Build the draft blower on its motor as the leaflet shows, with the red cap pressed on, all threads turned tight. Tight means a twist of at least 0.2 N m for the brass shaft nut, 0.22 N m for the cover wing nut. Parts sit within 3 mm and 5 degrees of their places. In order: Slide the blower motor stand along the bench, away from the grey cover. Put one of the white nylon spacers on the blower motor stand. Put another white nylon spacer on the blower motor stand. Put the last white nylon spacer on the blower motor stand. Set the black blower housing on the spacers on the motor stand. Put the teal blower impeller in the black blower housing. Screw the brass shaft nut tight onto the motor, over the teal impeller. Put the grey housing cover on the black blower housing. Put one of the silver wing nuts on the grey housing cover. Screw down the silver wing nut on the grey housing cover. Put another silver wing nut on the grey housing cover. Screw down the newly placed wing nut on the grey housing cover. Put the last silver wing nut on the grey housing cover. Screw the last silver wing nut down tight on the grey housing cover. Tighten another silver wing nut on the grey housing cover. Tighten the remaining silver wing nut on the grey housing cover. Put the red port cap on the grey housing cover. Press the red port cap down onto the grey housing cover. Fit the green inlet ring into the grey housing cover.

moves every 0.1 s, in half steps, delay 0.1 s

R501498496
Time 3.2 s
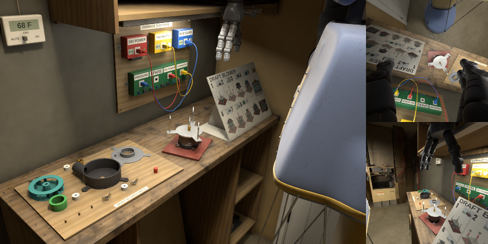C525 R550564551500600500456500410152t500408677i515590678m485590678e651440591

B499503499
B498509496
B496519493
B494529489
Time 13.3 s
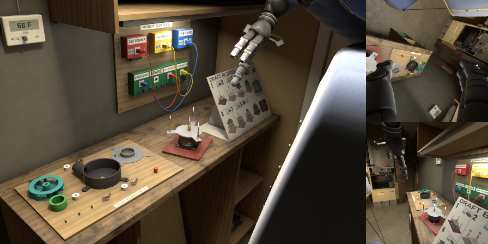C525 R546565487451569447489435425152t500408677i515590678m485590678e689554539

R482498478506490499500e469484514
R482498478506490499500e472484515
R484498477506488499500e472484515
R486496481506488499500e473484514
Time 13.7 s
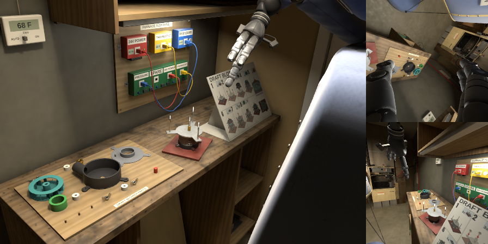C525 R542565483456572446495438422152t500408677i515590678m485590678e680550544

R486496481506490499500e477482512
R487498482506492499500e479482508
R487498482506492499500e479482508
R489498481506492499500e478482506
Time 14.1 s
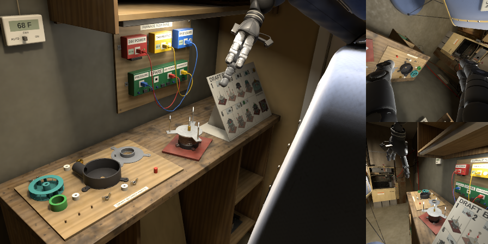C525 R539565480461574446501441419152t500408677i515590678m485590678e673545547

R490498483506490499500e480480505
R491498485508492498500e483478506
R491496485508494498500e482476504
R492496486506494499500e482480501
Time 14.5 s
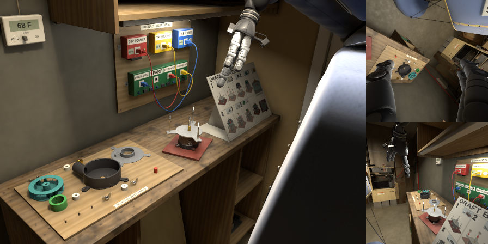C525 R536565477465577447505445416152t500408677i515590678m485590678e667540549

R492498486506492499500e485480502
R493498488506494499500e487482501
R494498490506494499500e488482500
R495500489506494499500e487482498
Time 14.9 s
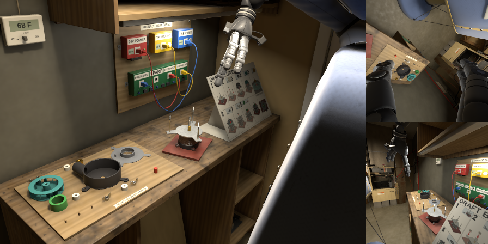C525 R535565475469580449509449414152t500408677i515590678m485590678e662534550

R495498489506496499500e490484499
R497498490505496497500e493484500
R497498490505496497500e493484500
R495496491503496498500e495486499
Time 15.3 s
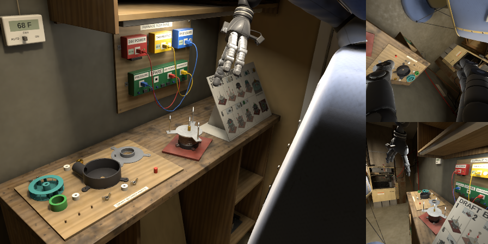C525 R534566473472583451511452413152t500408677i515590678m485590678e658530550

R496496493504496500500
R498498492504498500500
R498498492503498498500
R499498494503498498500e501490497
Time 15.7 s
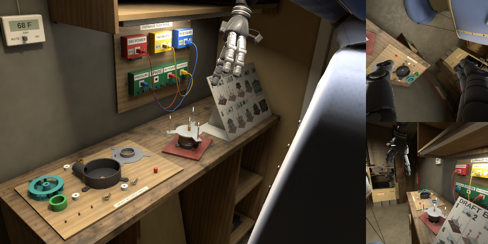C525 R533565473474584453513455412152t500408677i515590678m485590678e655526550

Re504490495
R500498496503498501500
R499498494503498501500
hold
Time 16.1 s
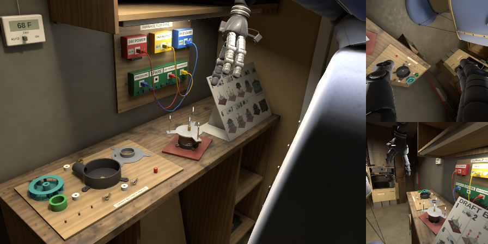C525 R533566472475585454514456411152t500408677i515590678m485590678e654524550

R500496496502500499500
hold
R500498496
hold
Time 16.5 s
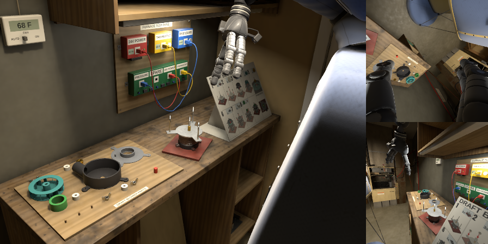C525 R533565472476586455514457411152t500408677i515590678m485590678e653523550

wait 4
R500496493
hold
hold
R500496496
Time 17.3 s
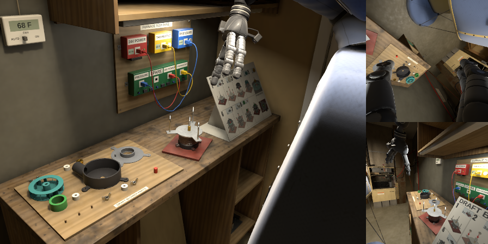C525 R533565472476586455514457411152t500408677i515590678m485590678e652523550

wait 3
R500498496502498499500
R500496496503496501500e507492496
R497496495503494501500e504488495
R499494494505492501500e501488497
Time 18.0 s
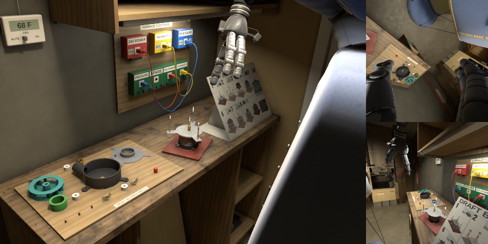C525 R532565472477586455516458411152t500408677i515590678m485590678e652522550

R497494495507490500500
R497494495508488502500e496478493
R497494495508486502500
R497490495510486501500e495468491
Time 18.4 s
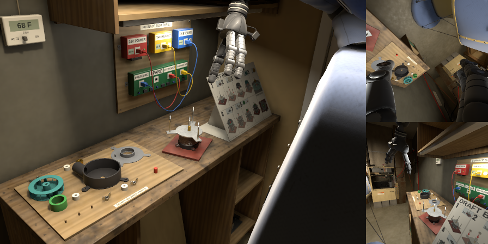C525 R532565471479588458523462410152t500408677i515590678m485590678e650517549

R495490496513484502500e493458488
R495490496513482502500e493456485
R498490497513480502500e492458484
R499488498514480501500e491452482
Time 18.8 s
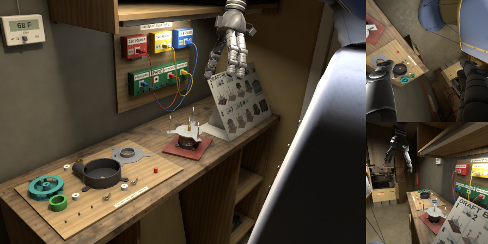C525 R531563471483591462534470411152t500408677i515590678m485590678e646508546

R498486501514480501500e492448479
R498486501514480501500e493448476
R499484503516480500500e493446474
R500484504516480500500e496444470
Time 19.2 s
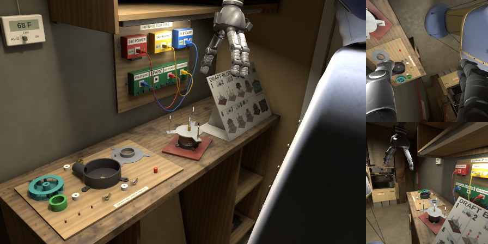C525 R531561472487594469548479415152t500408677i515590678m485590678e643496542

R503484505516480500500e498444466
R503482505515482498500e500444465
R504480507515482498500e500446462
R505480509515484498500e503448463
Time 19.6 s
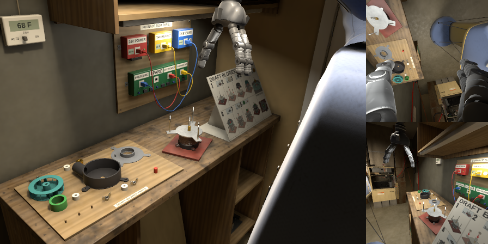C525 R532558475492597478560487421152t500408677i515590678m485590678e642483534

R506480510515484498500e505450462
R506480510514486496500e505452462
R508480509512486497500e505456462
R507480507512488497500e509460464
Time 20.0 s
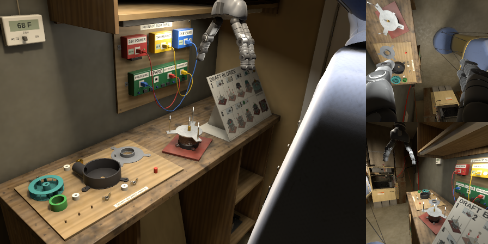C525 R533554478496599488569494428152t500408677i515590678m485590678e642471525

R507482507511490498500e509464464
R507482507511490498500e509470469
R509482506510492497500e508474471
R508486505508494498500e508478474
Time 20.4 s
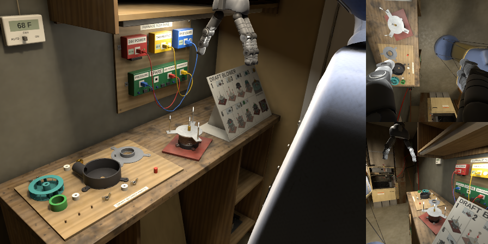C525 R535551481498600495575498434152t500408677i515590678m485590678e643463518

R505488504506494499500e509482480
R504488502e507486484
R504492500503498498500
hold
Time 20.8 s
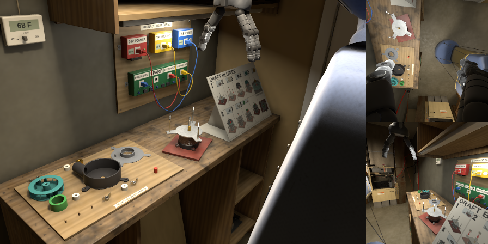C525 R536548482499600499578500437152t500408677i515590678m485590678e644458512

hold
hold
R501500497
R501504497e505512504
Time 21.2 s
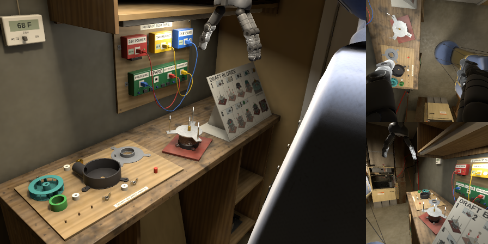C525 R536548483500600500578500437152t500408677i515590678m485590678e644457511

R500512496e504522502
R500520496e504530502
R500528496e504536502
R501536497e505542504
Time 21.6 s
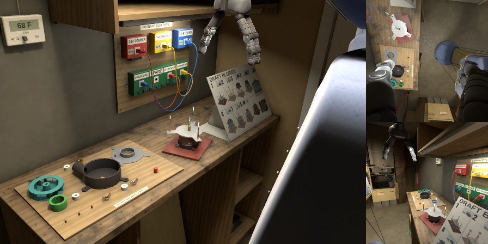C525 R536552483500600500578500437152t500408677i515590678m485590678e644460511

R501542497e504546507
R500548496e503550510
R500548496e502552508
R500544496e504550507
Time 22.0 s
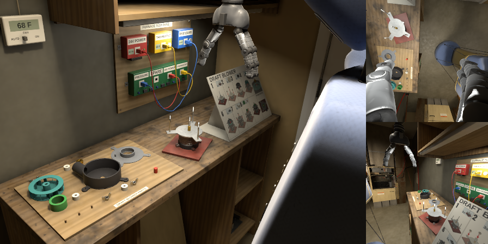C525 R536562483500600500578500437152t500408677i515590678m485590678e644469512

R500536496e507546503
R501538497e505546504
R501538497e505546504
R501538497e505546504
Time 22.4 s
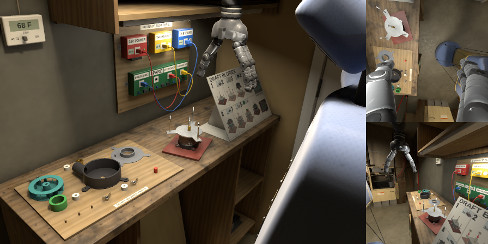C525 R536571483500600500578500437152t500408677i515590678m485590678e644479512

R500540496e505546504
R500540496e505546504
R500536496e504544502
R501538497e505546504
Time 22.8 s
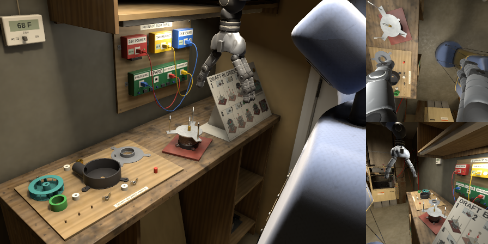C525 R536580483500600500578500437152t500408677i515590678m485590678e644488512

R501538497e505546504
R501538497e505546504
R500536496e504544502
R500538496e503546505
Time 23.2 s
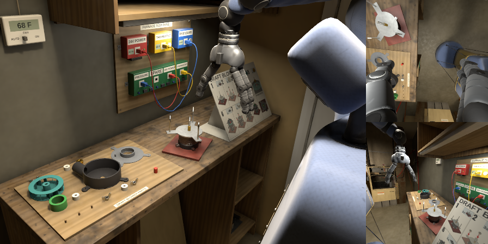C525 R536589483500600500578500437152t500408677i515590678m485590678e644497512

R500540496e505546504
R501540497e505546504
R501538497e505546504
R501538497e505546504
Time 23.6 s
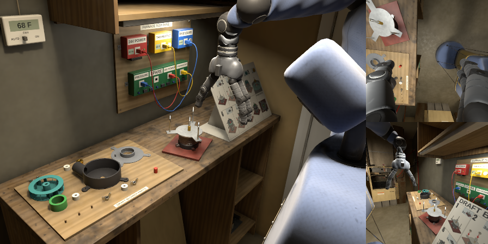C525 R536598483500600500578500437152t500408677i515590678m485590678e644505512

R500536496e504544502
R500536496e504544502
R501540497e503546505
R501538497e505544504
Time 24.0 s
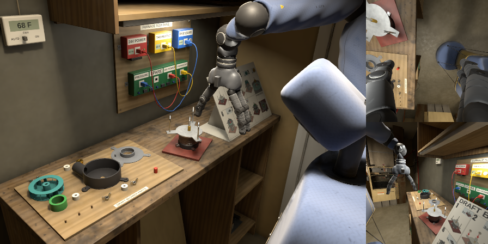C525 R536607483500600500578500437152t500408677i515590678m485590678e644514512

R501538497e505544504
R500536496e504544502
R500538496e502546503
R501540497e503546505
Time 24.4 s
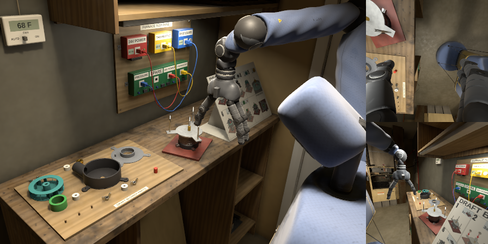C525 R536616482500600500578500437152t500408677i515590678m485590678e644523512

R501538497e505544504
R501534497e505542501
R501528497e506540499
R499520498e505534497
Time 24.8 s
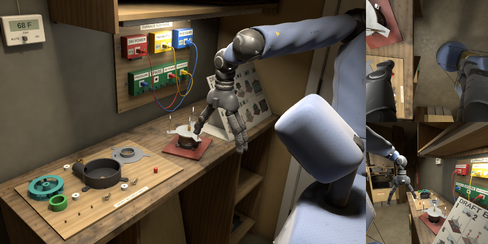C525 R536624483500600500578500437152t500408677i515590678m485590678e644532512

R498512497e503524501
R500506496
hold
hold
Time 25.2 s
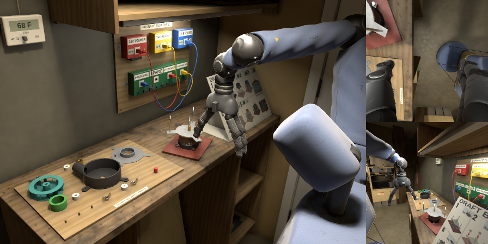C525 R536626483500600500578500437152t500408677i515590678m485590678e644536511

R501498497
hold
E499499
E488486
E466458
E441427
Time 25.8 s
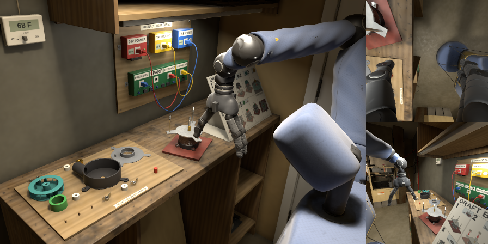C525 R536626483500600500578500437152t500408677i515590678m485590678e644536511

E425406
E425406
E442428
hold
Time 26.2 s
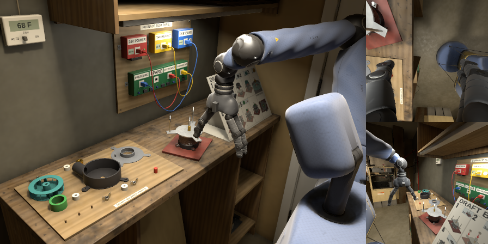C525 R536627483500600500578500437152t500408677i515590678m485590678e644536511

hold
hold
hold
hold
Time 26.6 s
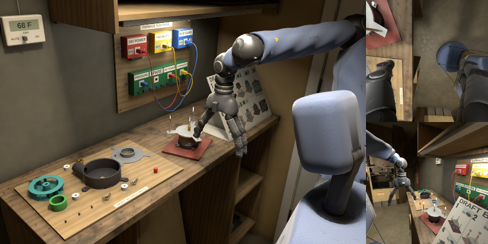C525 R536627483500600500578500437152t500408677i515590678m485590678e644536511

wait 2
R494492515502496501500t500508500i500492500m500492500
R487486535505494503500t500512500i500488500m500488500
R481480560507488507500t500511500i500489500m500489500
R475476580510482510500t500507500e517510504
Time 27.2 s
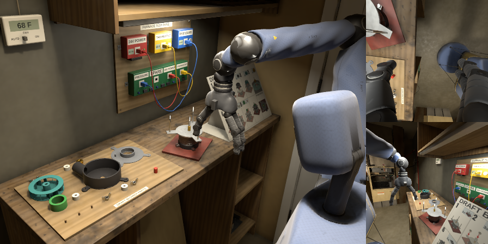C525 R535625486499600501579501439144t500415677i515583679m485583679e644536512

R473480589513478512500t500506502i500495501m500495501e519512504
R474486592517476514500t500497500i500498500m500498500e521518512
R472494593520474514500t500500499i500498499m500498499e520524520
R470500594520474514500t500501498i500499499m500499499e516526522
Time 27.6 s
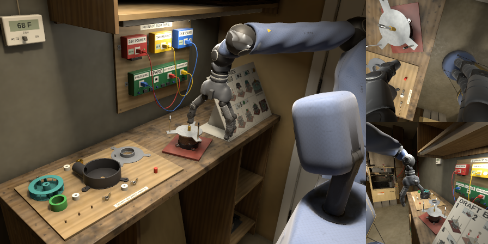C525 R529622505490599508587512453131t500422678i515576679m485576679e647539513

R468504590519478511500t500507501i500496501m500496501e511526523
R468506586517482510500t500522502i500483502m500483502e505524523
R474506567513486507500t500500499i500501500m500501500e502520518
R480502545509492504500
